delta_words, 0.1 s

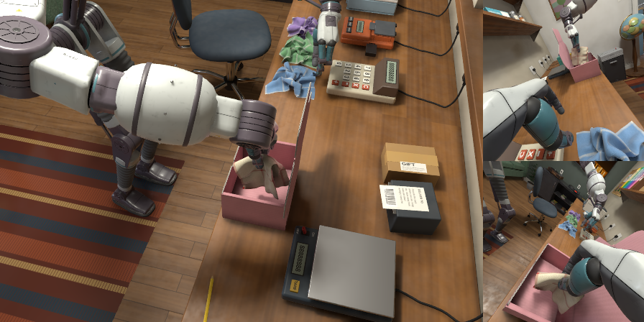R 47 819 722, 5 100 -5, 29 3 96, 0, tips 22 55 152, 24 75 154, 9 56 79. L 251 877 1189, -12 97 -22, -7 21 97, 27, tips 21 -25 153, 22 -91 155, 9 -54 93. Base. Camera 1743, 0 75 66, 100 0 0

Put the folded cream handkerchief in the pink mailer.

R left 4 down 14 near 8 tipnear 2 cw 3 tipleft 3t501514495i502486495m500500500 L right 0 open 1t500500500i500500500m500500500 B500500500
